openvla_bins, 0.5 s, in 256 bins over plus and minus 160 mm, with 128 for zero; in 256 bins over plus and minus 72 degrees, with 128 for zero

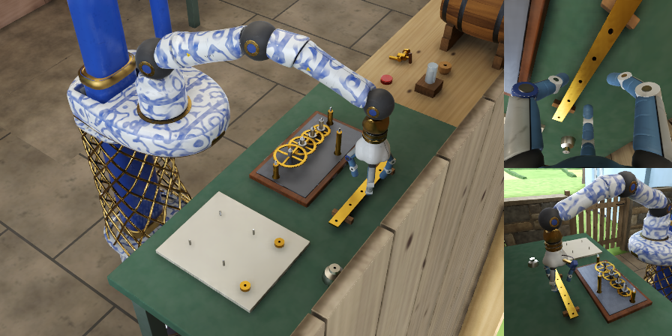R 307 29 1675, 4 71 70, 79 41 -46, 65, tips 0 -41 146, 35 20 147, -35 21 147. Base. Camera 2094, -4 -71 -70

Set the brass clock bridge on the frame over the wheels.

125 135 137 128 128 128 118 128 128 128 128 128 128 128 128 128 128 128 128
